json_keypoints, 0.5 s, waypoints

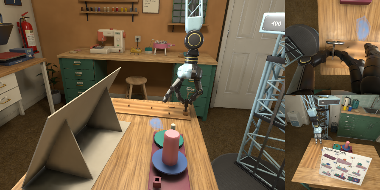R 448 -217 91, 13 16 -98, 81 -59 1, 10, tips 0 -18 175, 30 103 172, 0 14 178, -30 102 174. Camera 1010 379 463, -43 -81 -40, -89 46 2
{"arm": {"points": [432.8, -235.7, 208.7, 436.4, -208.2, 91.1, 460.3, -225.7, 91.4], "thumb": [0.0, -18.5, 175.1], "index": [30.3, 103.3, 172.2], "middle": [0.0, 14.4, 177.8], "ring": [-30.3, 102.3, 173.8]}}

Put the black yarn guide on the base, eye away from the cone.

{"arm": {"points": [520.1, -188.9, 246.7, 531.2, -177.0, 127.4, 547.4, -188.6, 129.4], "thumb": [0.0, -1.5, 167.8], "index": [30.3, 94.6, 176.5], "middle": [0.0, -14.4, 163.8], "ring": [-30.3, 108.1, 169.5]}}
